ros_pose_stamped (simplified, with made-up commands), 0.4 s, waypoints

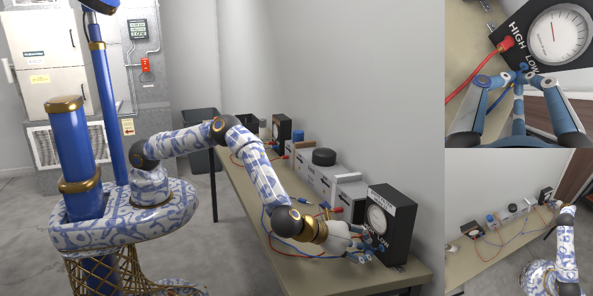R 624 -456 54, 88 1 -47, 25 -86 45, 6, tips 0 -15 146, 4 2 141, -12 6 146. Base. Camera 165 -1058 610, 15 92 -36, 98 -18 -5
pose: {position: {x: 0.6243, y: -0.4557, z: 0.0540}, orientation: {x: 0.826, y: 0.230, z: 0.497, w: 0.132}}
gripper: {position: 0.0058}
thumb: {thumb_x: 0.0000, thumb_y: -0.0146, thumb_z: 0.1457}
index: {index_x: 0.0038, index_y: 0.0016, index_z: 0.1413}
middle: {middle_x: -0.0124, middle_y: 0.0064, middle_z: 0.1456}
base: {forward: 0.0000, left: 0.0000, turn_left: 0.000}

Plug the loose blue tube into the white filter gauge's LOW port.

pose: {position: {x: 0.6267, y: -0.4557, z: 0.0548}, orientation: {x: 0.826, y: 0.230, z: 0.497, w: 0.133}}
gripper: {position: 0.0000}
thumb: {thumb_x: -0.0020, thumb_y: 0.0023, thumb_z: 0.1358}
index: {index_x: 0.0034, index_y: -0.0002, index_z: 0.1408}
middle: {middle_x: 0.0027, middle_y: -0.0116, middle_z: 0.1327}
base: {forward: 0.0002, left: 0.0000, turn_left: 0.000}
